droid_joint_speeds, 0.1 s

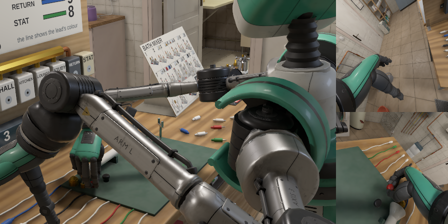R joints 79 10 -78 51 107 -76 -76, 539 32 39, -1 0 -100, -35 94 0, 15, tips 15 33 124, 23 62 125, 6 63 125, -10 40 59, -21 40 54. L joints 101 121 -68 130 83 -81 36, 312 494 273, 1 0 -100, -88 -47 -1, 96, tips 15 12 123, 21 -106 124, 4 -106 125, -13 -107 122, -28 -104 102. Torso joints 271. Base. Camera -151 861 648, 46 -81 -36, -87 -49 0

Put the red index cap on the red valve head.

[0.30, 0.09, -0.02, 0.19, 0.17, -0.15, 0.23, 1.00, 0.000, 0.000, 0.000, 0.000, 0.000, 0.000, 0.000, 0.000, 0.000, 0.000, 0.000, 0.000, 0.000, 0.000, 0.000, 0.00, 0.00, -0.01, 0.00, 0.00, 0.00, 0.00, 0.00, 0.000, 0.000, 0.000, 0.000, 0.000, 0.000, 0.000, 0.000, 0.000, 0.000, 0.000, 0.000, 0.000, 0.000, 0.000, 0.001, 0.000, 0.000, 0.00]
